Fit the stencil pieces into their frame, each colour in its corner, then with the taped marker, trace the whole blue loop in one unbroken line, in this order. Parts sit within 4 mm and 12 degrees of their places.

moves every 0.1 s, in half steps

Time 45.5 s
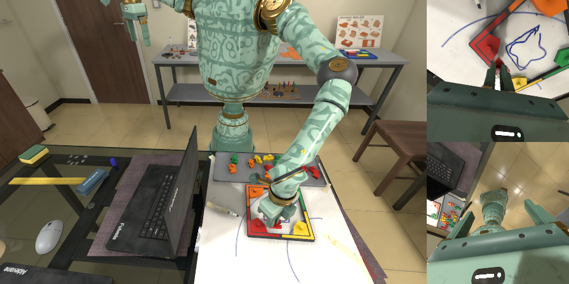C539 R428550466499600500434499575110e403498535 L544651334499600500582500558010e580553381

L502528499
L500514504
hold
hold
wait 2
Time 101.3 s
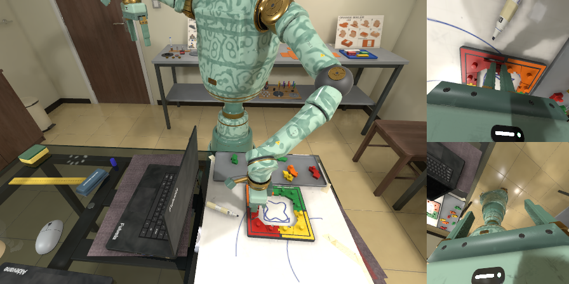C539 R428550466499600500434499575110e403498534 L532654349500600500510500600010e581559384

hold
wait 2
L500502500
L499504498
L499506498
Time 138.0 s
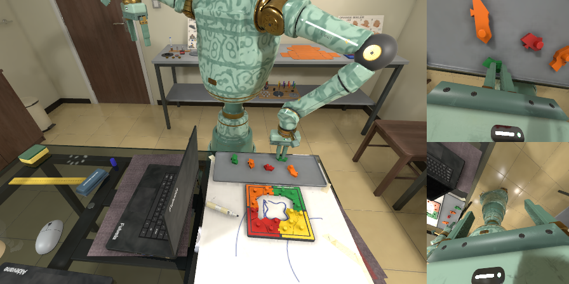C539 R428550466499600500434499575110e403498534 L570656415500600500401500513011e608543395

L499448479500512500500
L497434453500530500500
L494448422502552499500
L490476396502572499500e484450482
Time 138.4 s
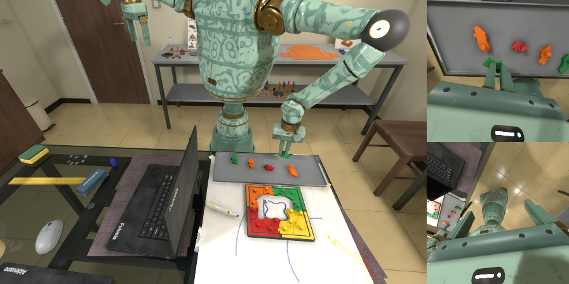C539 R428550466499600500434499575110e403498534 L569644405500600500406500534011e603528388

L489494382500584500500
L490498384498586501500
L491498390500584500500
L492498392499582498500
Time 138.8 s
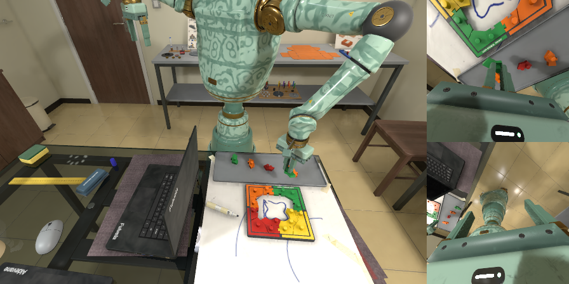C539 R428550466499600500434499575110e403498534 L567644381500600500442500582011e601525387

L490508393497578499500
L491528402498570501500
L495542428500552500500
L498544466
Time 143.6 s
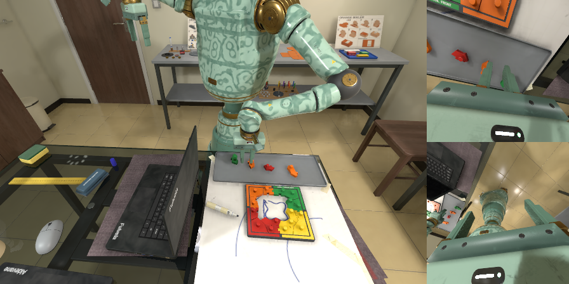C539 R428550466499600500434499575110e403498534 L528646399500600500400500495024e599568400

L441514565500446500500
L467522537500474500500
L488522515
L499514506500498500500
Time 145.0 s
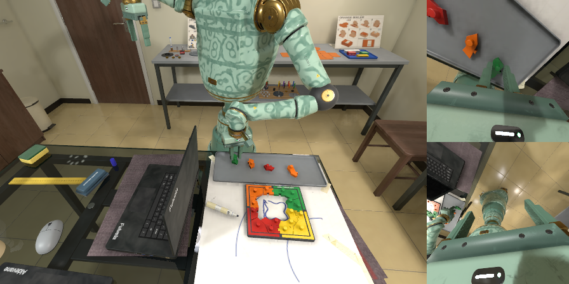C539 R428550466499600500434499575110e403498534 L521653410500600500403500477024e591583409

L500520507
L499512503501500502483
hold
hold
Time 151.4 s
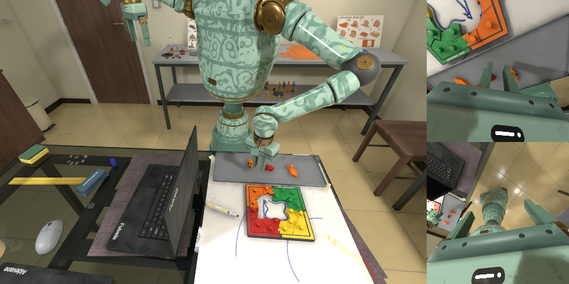C539 R428550466499600500434499575110e403498534 L540646392501600500421501562023e603557396

L471522556501472502500
L485524526500490500500
L495516510
L498508504
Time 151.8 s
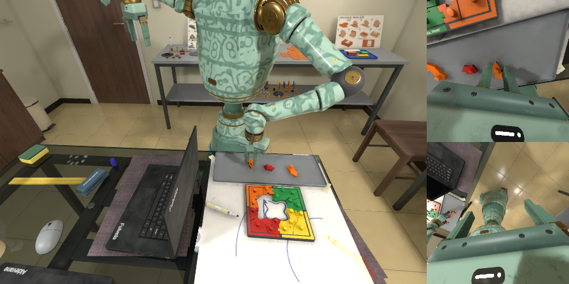C539 R428550466499600500434499575110e403498534 L535650400500600500414501551023e601566400

L501502502
hold
hold
hold
hold
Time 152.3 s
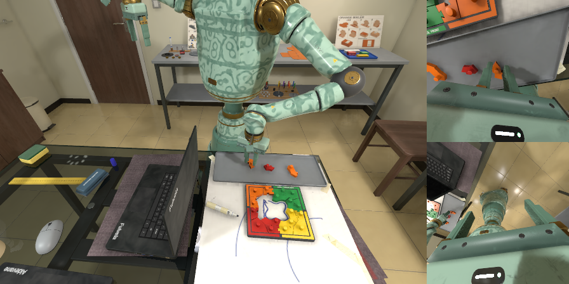C539 R428550466499600500434499575110e403498534 L535651400500600500414500551023e601566400

L508508514
L514516527
L512522523
L508524514
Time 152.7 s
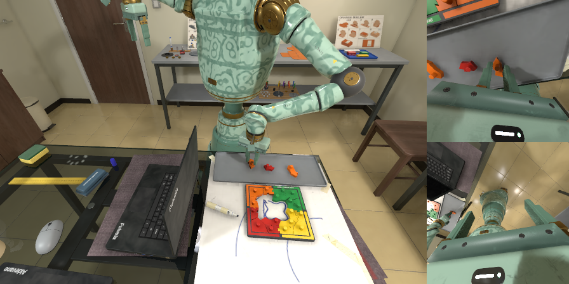C539 R428550466499600500434499575110e403498534 L537654404500600500414500551023e602567402

L503518505
L501512502500500500483
hold
hold
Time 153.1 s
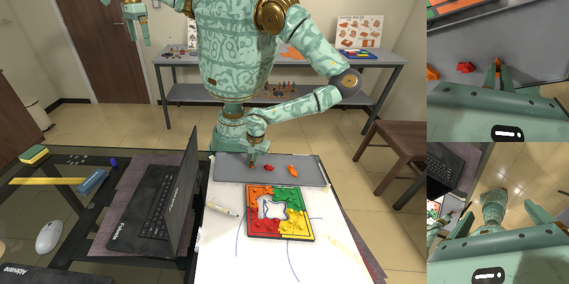C539 R428550466499600500434499575110e403498534 L538656405500600500414500551010e602569403

hold
L500498500
L500484500
L502464496500504500500
L505442478501524502500
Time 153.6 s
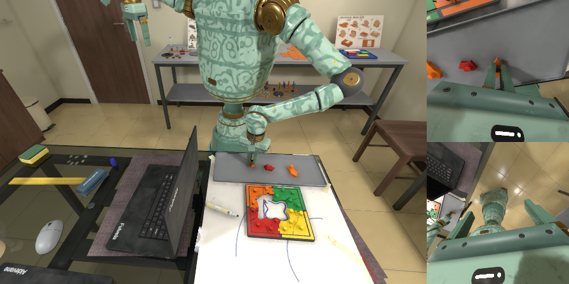C539 R428550466499600500434499575110e403498534 L538653404500600499415500552010e603566402

L508434455500548500500
L508456434502568499500
L510484421502580499500
L512496420500586500500
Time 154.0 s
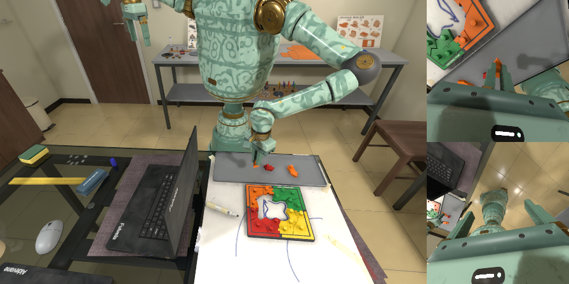C539 R428550466499600500434499575110e403498534 L540644392500600501447500585010e603553394

L513498422498590501500e496484490
L513498422498590501500
L513502422497588499500
L511520423497584499500
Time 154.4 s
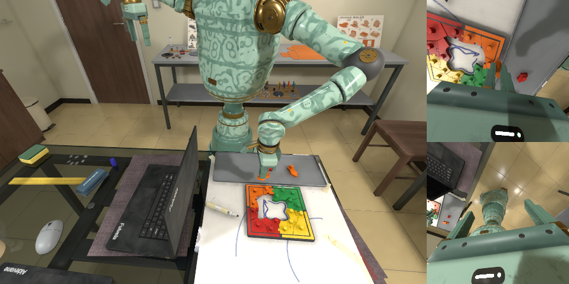C539 R428550466499600500434499575110e403498535 L543644374500600500510500599010e601551392

L510540433500572500500
L507544458500544500500
L503538486
L500526500497504499500
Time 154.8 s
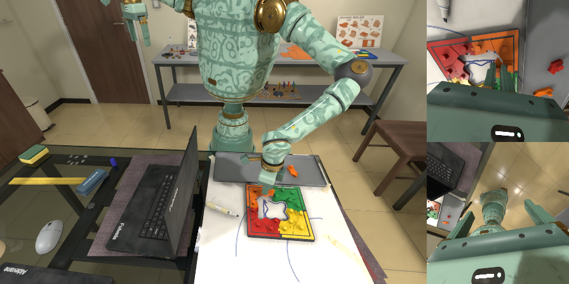C539 R428550466499600500434499575110e403498534 L544652365500600501543499590010e598559393

L500512500
hold
L501500502
hold
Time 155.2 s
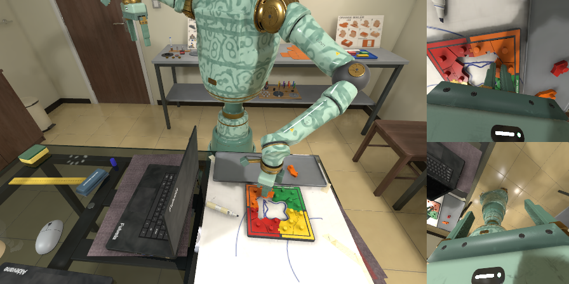C539 R428550466499600500434499575110e403498534 L544654365500600500544500590010e598560393

hold
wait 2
L500500500
L498502501
L498504501
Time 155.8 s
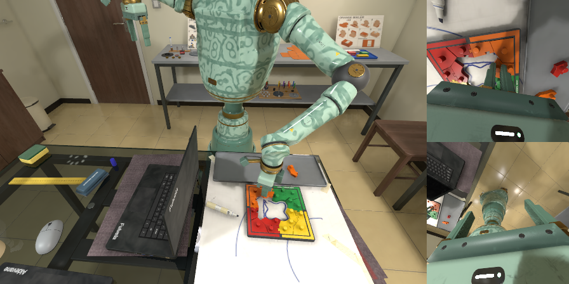C539 R428550466499600500434499575110e403498534 L544654365500600500544500590010e597560393

L500504500
L501506502
L501504502
hold
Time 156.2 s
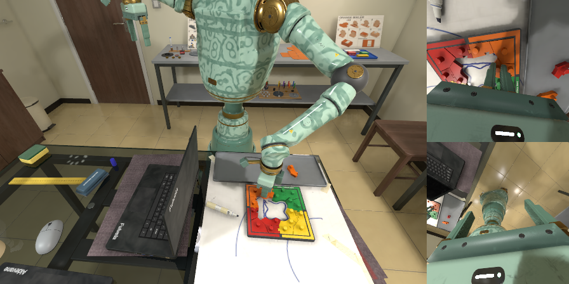C539 R428550466499600500434499575110e403498534 L544655365500600500544500590010e597561394

hold
L501502502
L501506502
L501508502
L500506500
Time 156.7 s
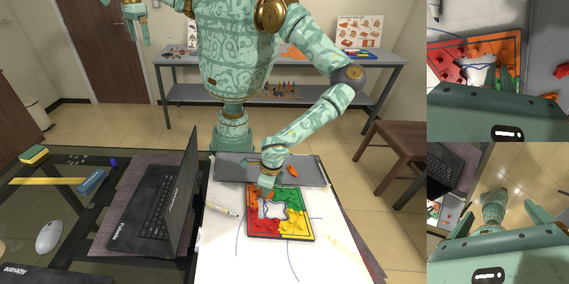C539 R428550466499600500434499575110e403498534 L544657365500600500544500590010e597562394

L501506502
L501504502
hold
hold
L498500501500500500510
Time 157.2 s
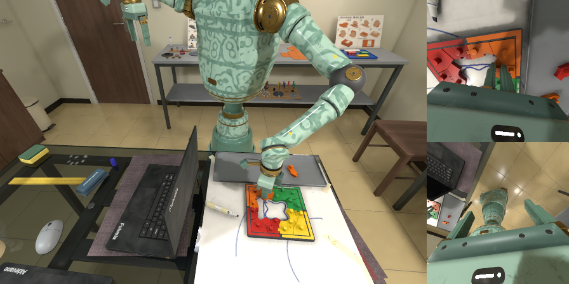C539 R428550466499600500434499575110e403498534 L544658365500600500544500590010e597562394

L498500501500500500508
L501500502
hold
L500496500
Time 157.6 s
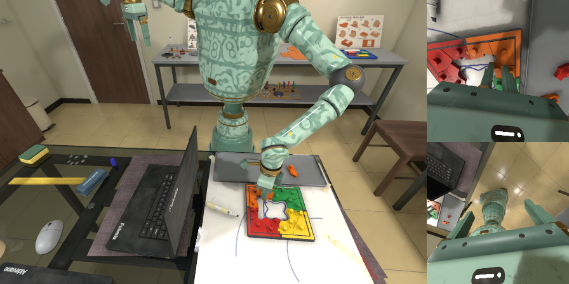C539 R428550466499600500434499575110e403498534 L544658365500600500544500590018e597563394

L500480500
L505460504500506500505
L525444525500534500500
L546440547500564500500
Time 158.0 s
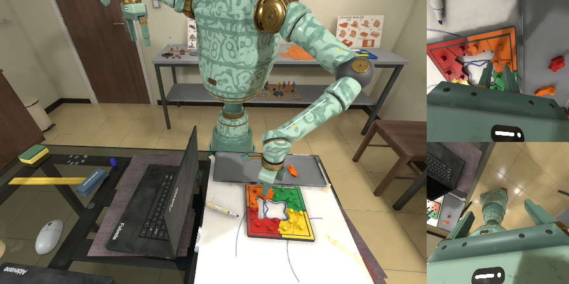C539 R428550466500600500434499575110e403498534 L546650367500600499553501585023e600554392

L558462560502584499500
L565486568502594499500
L564498566502594499500
L564500566500596500500
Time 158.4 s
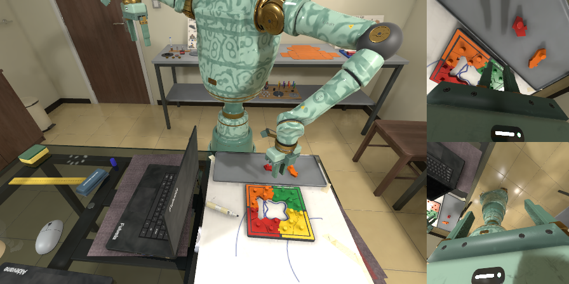C539 R428550466499600500434499575110e403498534 L559645381500600500594500535023e604534389

L564500566500594500500
L566500569502594499500
L570504575501590497500
L570508575502582499500
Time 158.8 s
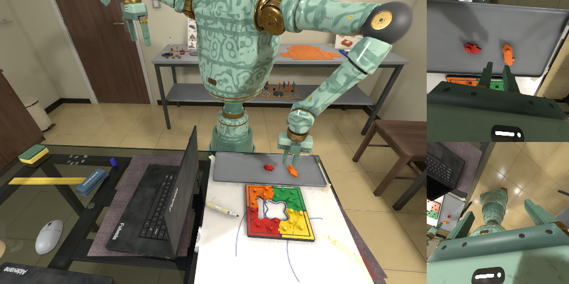C539 R428550466499600500434499575110e403498534 L573646396500600500594499467023e602525387

L549518552500552500500
L526524526500522500500
L511520510
L505510504
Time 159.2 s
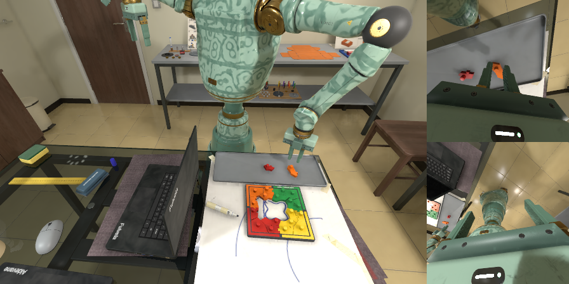C539 R428550466499600500434499575110e403498534 L580650403500600500583500445023e604528389

L501504502500500500500
hold
hold
hold
hold
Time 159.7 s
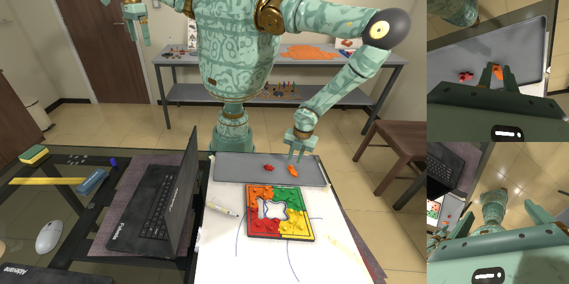C539 R428550466499600500434499575110e403498534 L580650404500600500583500445023e604529389

L492508486
L483516476
L485522479
L493524488
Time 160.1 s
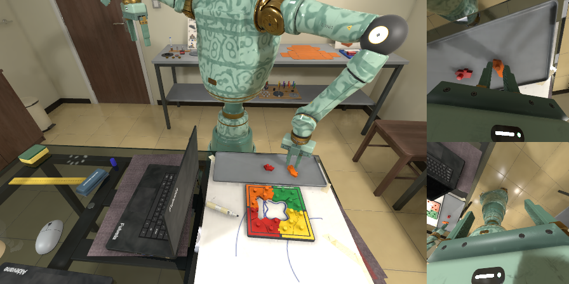C539 R428550466499600500434499575110e403498534 L578654400500600500583500445023e605532390

L497520495
L499512498500500500483
hold
hold
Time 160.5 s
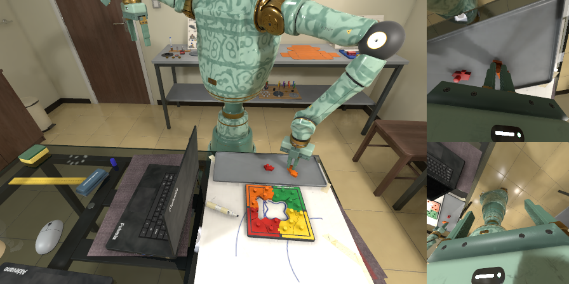C539 R428550466499600500434499575110e403498534 L577657399500600500583500445011e606536391

hold
L500496500
L501478502
L499458498500496500500
L488444484500470500500
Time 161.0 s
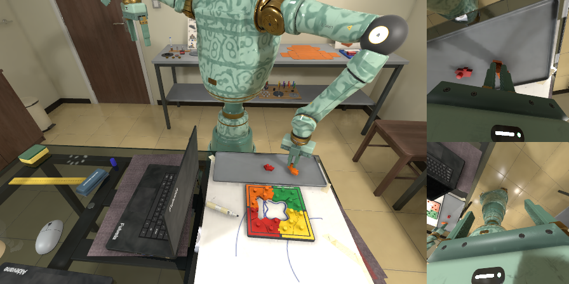C539 R428550466499600500434499575110e403498534 L577652399500600500584500445011e604531389

L474440469500442500500
L462458458500420500500
L458482451500410500500
L460496450501406502500
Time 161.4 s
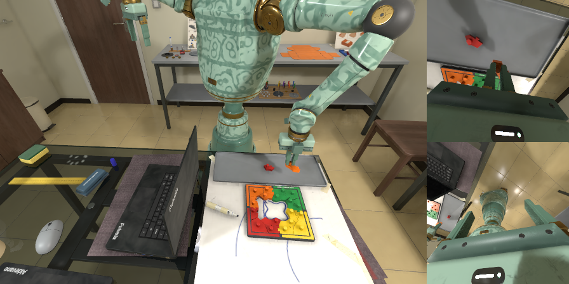C539 R428550466499600500434499575110e403498534 L570644391501600500600499497011e602524387

L462500453499406503500
L461500456498406501500
L461498456500406500500
L464498457500406500500
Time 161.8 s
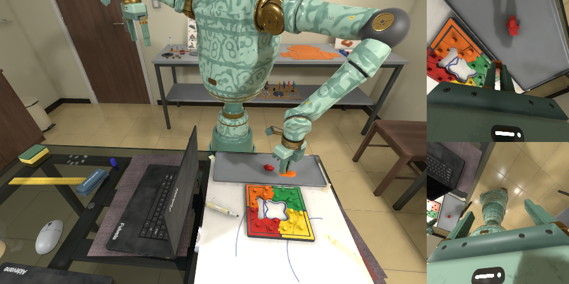C539 R428550466499600500434499575110e403498534 L562644381500600500578500562011e603530388

L465500458500404500500
L465500458498404501500
L465498458498406501500
L464498457500406500500
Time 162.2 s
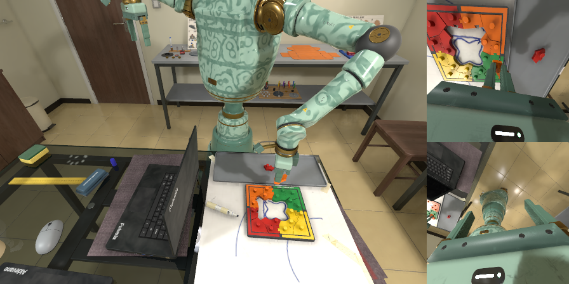C539 R428550466499600500434499575110e403498534 L554644371500600500519500598011e603539390

L461500456500404500500
L460500454500404500500
L458502451498404501500
L458518451498406501500
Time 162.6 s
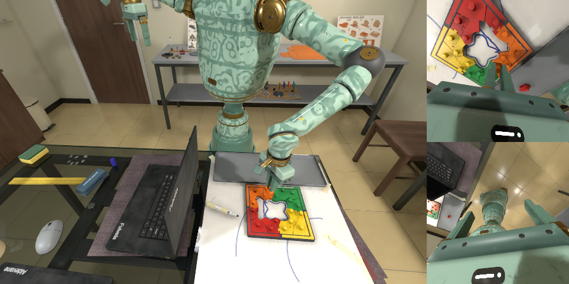C539 R428550466499600500434499575110e403498534 L546644361500600500451500587011e600551391

L460534454500412500500
L473542472500446500500
L490540487498480501500
L499528498
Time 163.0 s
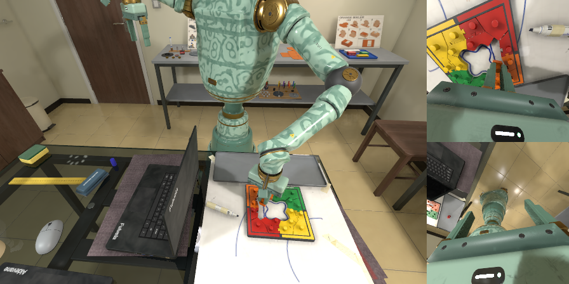C539 R428550466499600500434499575110e403498534 L540652354500600501419500559011e592564392

L503514501
hold
L500500500
hold
hold
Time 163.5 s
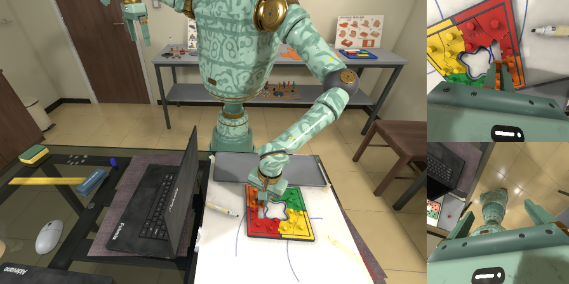C539 R428550466499600500434499575110e403498534 L540654355500600500419500559011e592565392

hold
L500502500500498500500
L499504498
L499504498
L502504499
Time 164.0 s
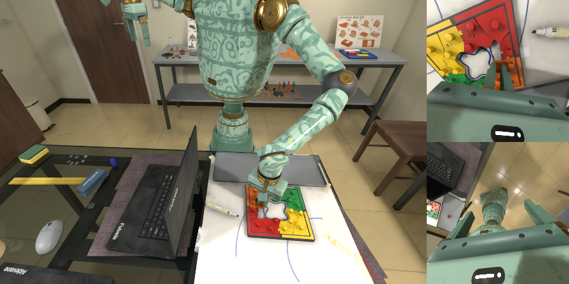C539 R428550466499600500434499575110e403498534 L540655354500600500419500558011e591565392

L500504500
L500506500
hold
hold
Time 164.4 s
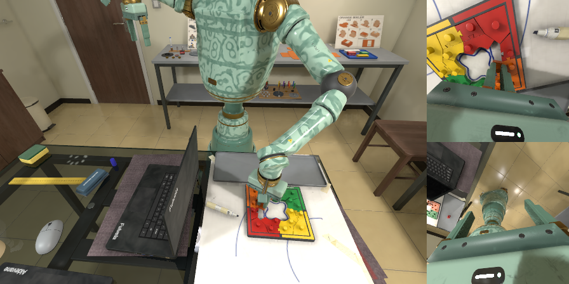C539 R428550466499600500434499575110e403498534 L540656354500600500419500558011e591566393

hold
L502502503500498500500
L502506503500496500500
L501508502
L501506502
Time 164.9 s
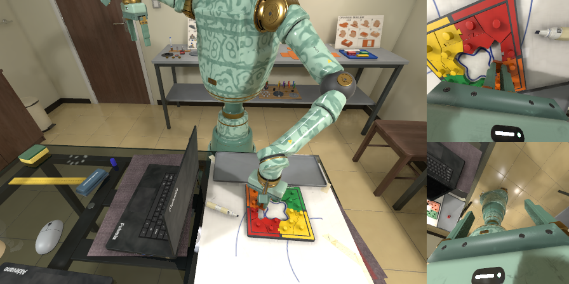C539 R428550466499600500434499575110e403498534 L540657354500600500418500557011e590567393

L501504502
L501504502
hold
L500500500
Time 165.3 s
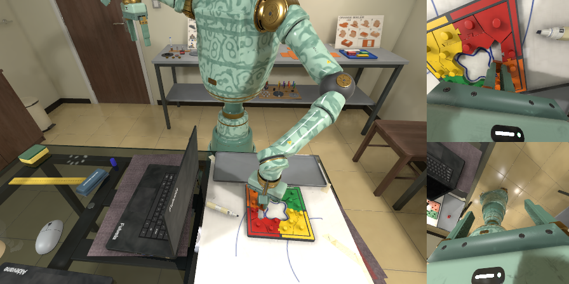C539 R428550466499600500434499575110e403498534 L540658355500600500418500557011e590567393

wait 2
L500500500500498500510
L500500500500498500508
L500500500500500500500
hold
